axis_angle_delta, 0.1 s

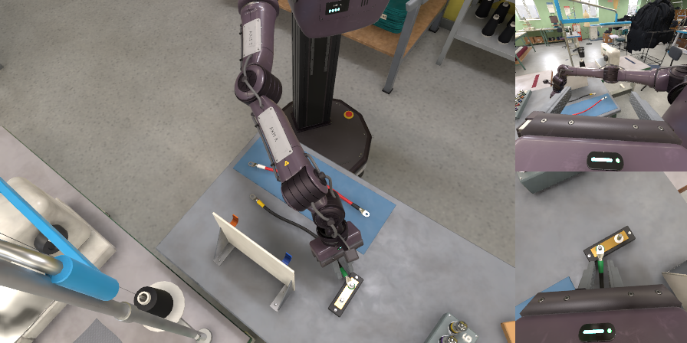R 771 -213 36, 47 11 -88, 24 -97 0, 22. L 320 10 425, 28 -91 -29, -96 -26 -11, 110. Base. Camera 947 -381 965, -47 3 -88, 23 97 -9

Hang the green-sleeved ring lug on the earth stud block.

right position: -0.2 -0.1 2.2
left position: 0.0 0.0 0.0
base: 0.0 0.0 0.0
